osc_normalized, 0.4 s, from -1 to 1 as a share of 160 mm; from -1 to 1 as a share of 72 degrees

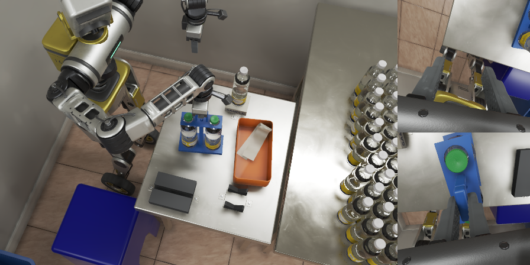R 459 -77 264, 0 0 -100, 27 -96 0, 13. L 353 139 327, 0 0 -100, 22 -98 0, 50. Base. Camera 678 -643 1393, -16 40 -90, 93 37 0

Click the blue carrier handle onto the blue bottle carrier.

[-0.005, -0.002, -0.006, 0.001, -0.003, 0.001, 0.10, 0.000, 0.000, 0.000, 0.000, 0.000, 0.000, 0.08, 0.000, 0.000, 0.000]
